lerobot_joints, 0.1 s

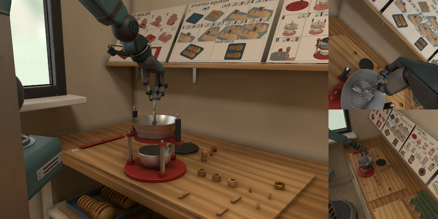R joints 42 0 128 13 1, 415 -294 262, 4 -2 -100, 74 -67 4, 8, tips 15 34 124, 24 58 126, 7 57 125. Torso joints 650. Base. Camera -472 -365 382, 98 4 -18, 4 -100 0
{"j1.pos": 41.6, "j2.pos": -0.5, "j3.pos": 128.3, "j4.pos": 12.7, "j5.pos": 0.5, "grip.pos": 9, "thumb_x.pos": 15.1, "thumb_y.pos": 34.1, "thumb_z.pos": 124.3, "index_x.pos": 23.8, "index_y.pos": 57.5, "index_z.pos": 125.5, "middle_x.pos": 6.7, "middle_y.pos": 57.1, "middle_z.pos": 125.0, "t1.pos": 650.0, "forward.pos": 0.0, "left.pos": 0.0, "turn_left.pos": 0.0}

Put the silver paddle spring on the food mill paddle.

{"j1.pos": 41.5, "j2.pos": 0.1, "j3.pos": 128.6, "j4.pos": 11.8, "j5.pos": 0.6, "grip.pos": 0, "thumb_x.pos": 14.3, "thumb_y.pos": 41.1, "thumb_z.pos": 122.3, "index_x.pos": 23.0, "index_y.pos": 54.3, "index_z.pos": 124.5, "middle_x.pos": 6.5, "middle_y.pos": 53.6, "middle_z.pos": 123.4, "t1.pos": 650.0, "forward.pos": 0.0, "left.pos": 0.0, "turn_left.pos": 0.0}
